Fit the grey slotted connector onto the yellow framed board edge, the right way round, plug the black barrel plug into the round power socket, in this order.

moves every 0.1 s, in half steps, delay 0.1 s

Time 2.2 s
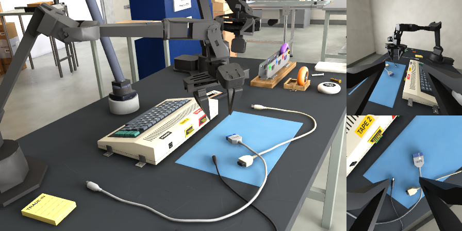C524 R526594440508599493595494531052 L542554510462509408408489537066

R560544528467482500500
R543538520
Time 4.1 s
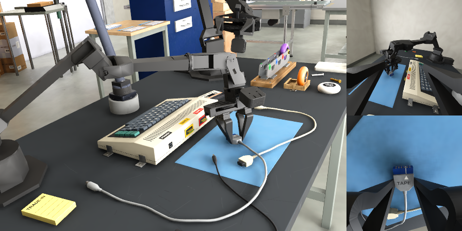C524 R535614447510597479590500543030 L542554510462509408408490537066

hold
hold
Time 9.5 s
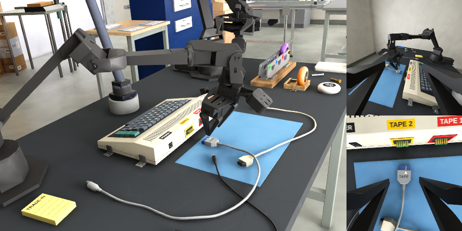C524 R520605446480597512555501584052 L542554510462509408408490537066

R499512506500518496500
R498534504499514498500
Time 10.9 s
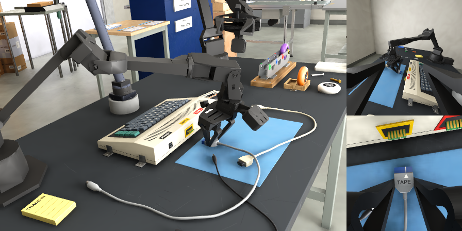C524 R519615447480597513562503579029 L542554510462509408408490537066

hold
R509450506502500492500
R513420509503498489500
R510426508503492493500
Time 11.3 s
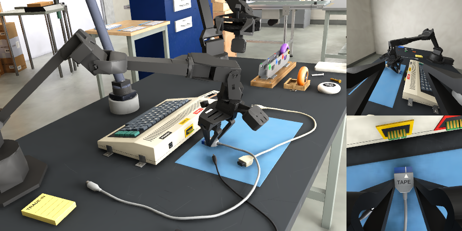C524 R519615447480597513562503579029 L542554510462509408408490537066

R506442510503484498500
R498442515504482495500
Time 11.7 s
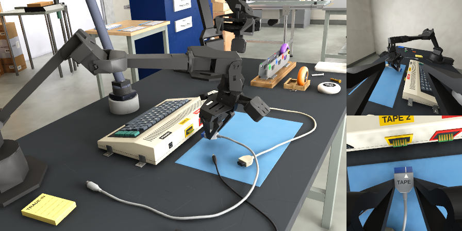C524 R519610448478597512557503582029 L542554510462509408408490537066

R482446523
R491442520503500486500
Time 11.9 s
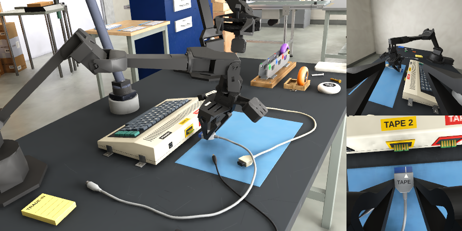C524 R516611449476596512555504583029 L542554510462509408408490537066

R495444515
R500448512
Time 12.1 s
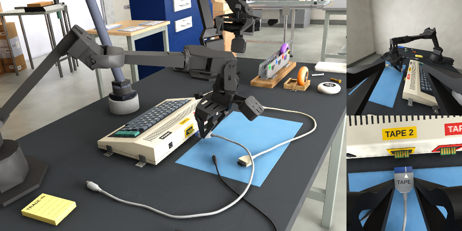C524 R515610450476596511555504584029 L542554510462509408408490537066

hold
hold
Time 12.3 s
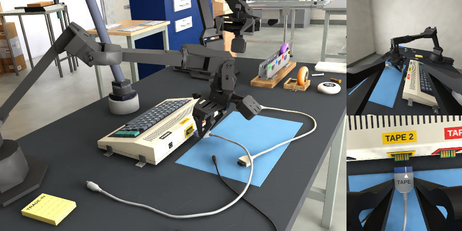C524 R514610451476596512555503583029 L542554510462509408408490537066

hold
hold
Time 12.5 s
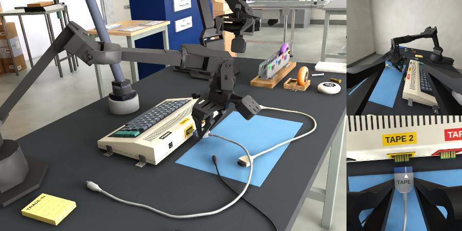C524 R514610451477597512555503583029 L542554510462509408408490537066

R505448508
R501448509
R499448510
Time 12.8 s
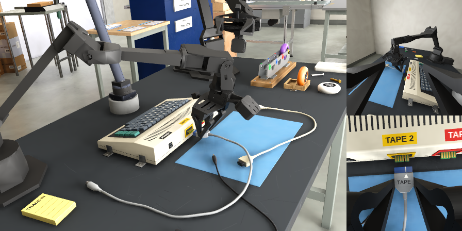C524 R513610451477597512555503583029 L542554510462509408408490537066

R499448510
hold
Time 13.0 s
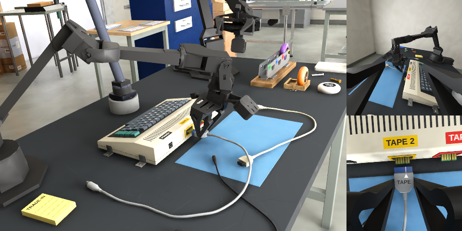C524 R513610451476597512555503583029 L542554510462509408408490537066

hold
hold
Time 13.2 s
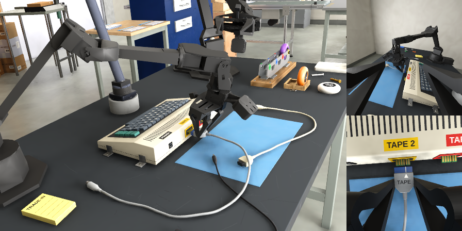C524 R512610452477597512555503583029 L542554510462509408408490537066

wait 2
R507450507
hold
R505450508
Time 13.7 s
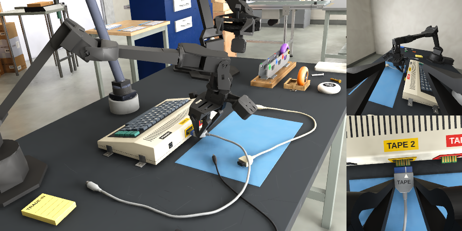C524 R512610452477597512555503583029 L542554510462509408408490537066

R505450508
R504450510
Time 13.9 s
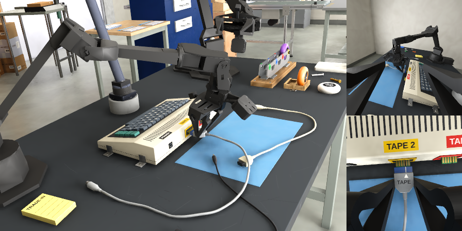C524 R512610452477597512555503583029 L542554510462509408408490537066

R502450511
R496452519505498492500
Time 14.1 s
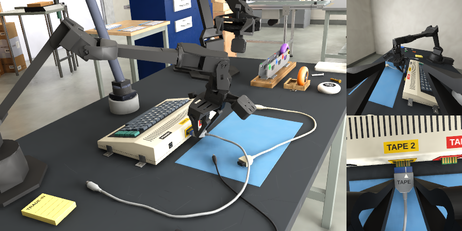C524 R511610452477597512555503583029 L542554510462509408408490537066

R490452530506496494500
R481454545510494496500
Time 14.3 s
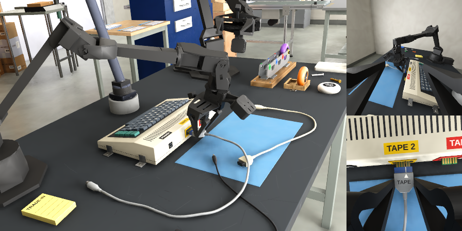C524 R511610452477597512556503583029 L542554510462509408408490537066

R472456560511492498500
R466458573513490501500
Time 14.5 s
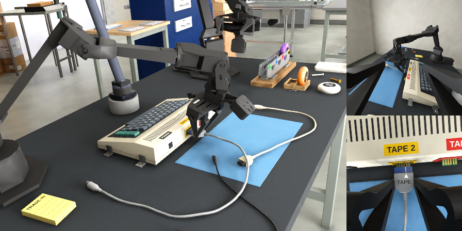C524 R511610453477597512556503583029 L542554510462509408408490537066

R462458583514488503500
R467458582
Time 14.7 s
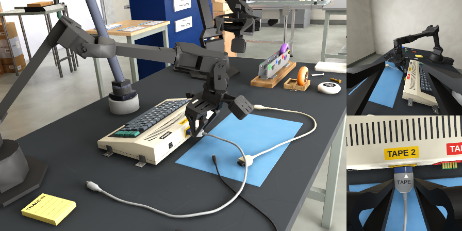C524 R510610453476596513555503583029 L542554510462509408408490537066

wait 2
R469458579
R481462557509492499500
R496464531504496495500
R506464510500498493500
R515464493498500489500
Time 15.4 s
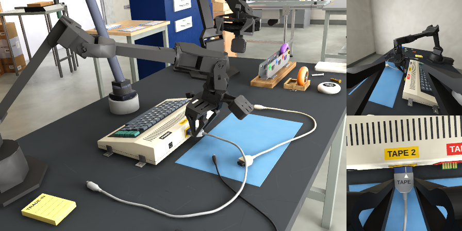C524 R510610453476596512555503583029 L542554510462509408408490537066

R517466489
R515466490
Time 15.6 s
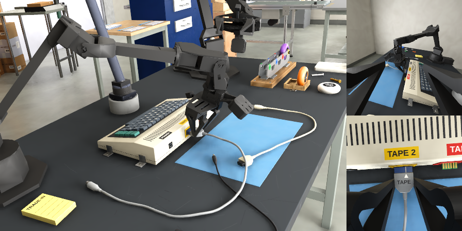C524 R510610453477596512555503584029 L542554510462509408408490537066

R513466494
R510468501502500492500
R508468502
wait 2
R508468502502500492518
R510470501
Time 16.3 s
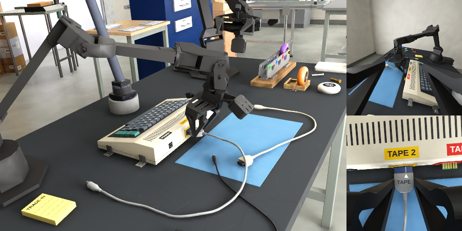C524 R510610453477596512555503584029 L542554510462509408408490537066

hold
R510468501501500494500
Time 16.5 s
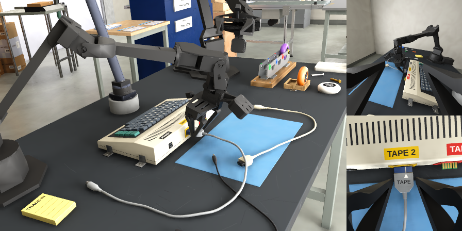C524 R510610453477597512555503584044 L542554510462509408408490537066

R512464497
R518456491500502496500
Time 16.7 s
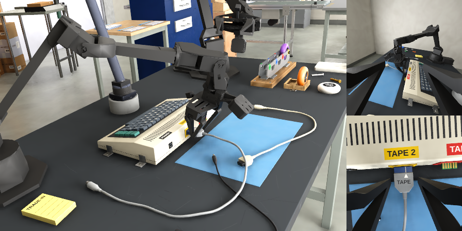C524 R510610453477597512555503584047 L542554510462509408408490537066

R525438484501508497500
R531422474501516497500
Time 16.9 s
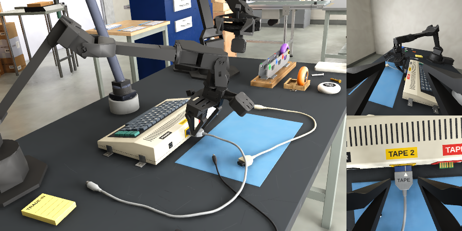C524 R511608453477597512555503584047 L542554510462509408408490537066

R530414457502534492500
R527412445501552487500
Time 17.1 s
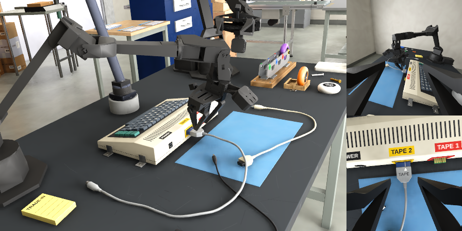C524 R513603451477597512558503581047 L542554510462509408408490537066

R524426437502566485500
R523428436501570483485
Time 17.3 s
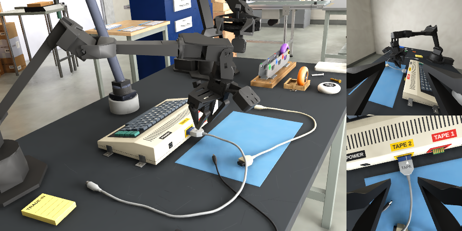C524 R514601447478597515570505572047 L542554510462509408408490537066

R521440435501572483500
R518452434502572485500
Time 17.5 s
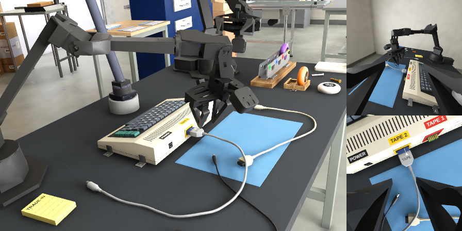C524 R515599442484597518582503557037 L542554510462509408408490537066

R517456437502570485500
R517458440500566486500
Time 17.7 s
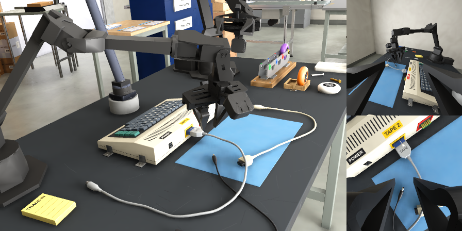C524 R516600437488597520592503540032 L542554510462509408408490537066

R515462445500558486500
R514472451501548487500
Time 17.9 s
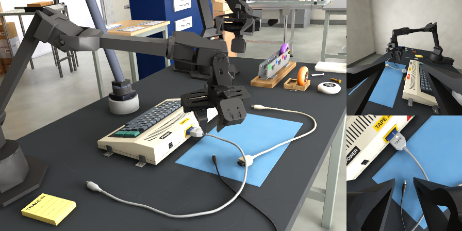C524 R517600432493597521597502522032 L542554510462509408408490537066

R512500462502530492500
R506524472501516497500
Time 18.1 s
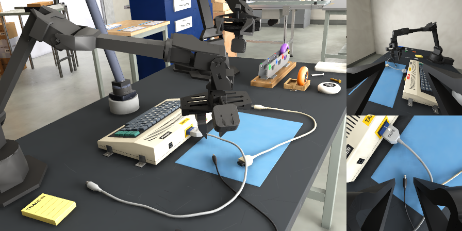C524 R518602428496598522600502510032 L542554510462509408408490537066

R505526482
R503526489
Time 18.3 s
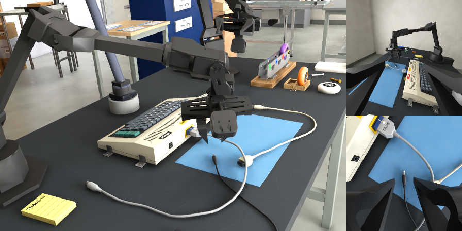C524 R518603426498598522600501506032 L542554510462509408408490537066

hold
hold
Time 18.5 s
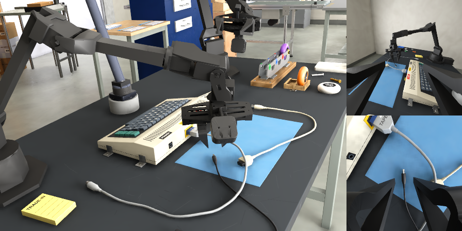C524 R518606426498598522600501506032 L542554510462509408408490537066

hold
R502496499
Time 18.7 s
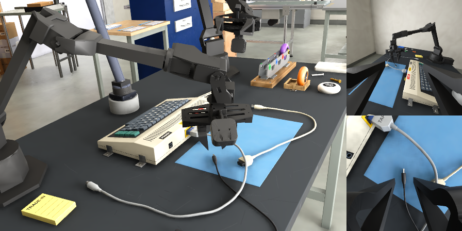C524 R518607425497598522600501506032 L542554510462509408408490537066

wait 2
R500506500498502497500
R500518500497502495500
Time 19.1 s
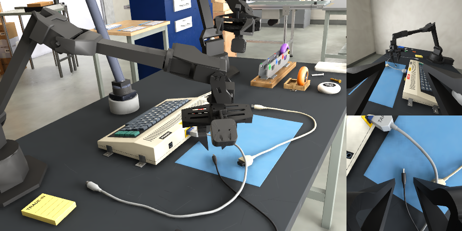C524 R518607425497598522600501506032 L542554510462509408408490537066

R498532501
R499536503497500495500
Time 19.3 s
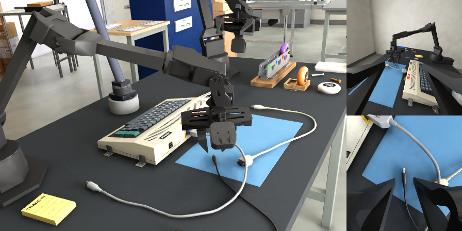C524 R518609425498598521600501505032 L542554510462509408408490537066

R500534504
R500526504
